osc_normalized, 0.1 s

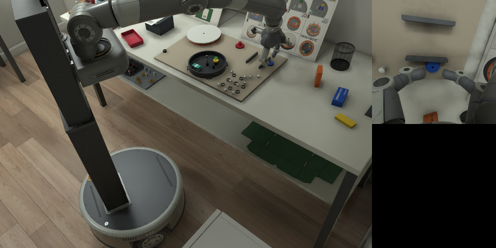R 822 -98 877, 9 4 -100, 90 41 10, 33, tips 0 -29 158, 30 124 157, 0 27 160, -30 125 157. Base. Camera -29 -1152 1847, 24 65 -72, 90 -43 -9

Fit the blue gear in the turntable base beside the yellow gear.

[-0.001, 0.000, -0.023, 0.000, 0.000, 0.000, 0.54, 0.000, 0.000, 0.000, 0.000, 0.000, 0.000, 0.000, 0.000, 0.000, 0.000, 0.000, 0.000, 0.000, 0.000, 0.000]
